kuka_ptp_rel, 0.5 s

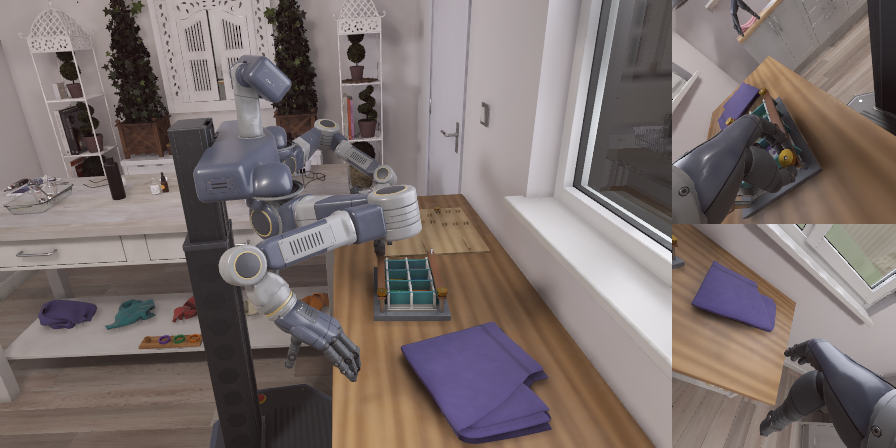R joints 45 101 89 111 -75 -114 -135, 140 -526 202, 0 0 -100, 96 -27 0, 96, tips 15 -12 123, 21 106 124, 4 106 125, -13 107 122, -28 104 102. L joints 49 94 -110 99 133 -52 -76, 386 108 94, -1 -4 -100, 25 97 -4, 24, tips 16 -27 124, 23 -66 125, 6 -66 125, -10 -40 66, -22 -40 59. Torso joints 533. Base. Camera 113 -1178 755, 10 91 -40, 99 -13 -5

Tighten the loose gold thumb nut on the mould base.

R: PTP_REL {A1 0.09, A2 -0.01, A3 0.03, A4 -0.09, A5 0.01, A6 -0.01, A7 0.01}
L: PTP_REL {A1 -17.17, A2 -3.67, A3 3.49, A4 -17.59, A5 -0.98, A6 -31.66, A7 -32.41}
L: GRIP(4.1)
L: SET_thumb({thumb_x 2.2, thumb_y -22.6, thumb_z -8.3})
L: SET_index({index_x -1.3, index_y 10.7, index_z -3.3})
L: SET_middle({middle_x -0.5, middle_y 10.5, middle_z -4.7})
L: SET_ring({ring_x 0.0, ring_y -0.5, ring_z -2.6})
L: SET_little({little_x -0.6, little_y 0.1, little_z -1.2})
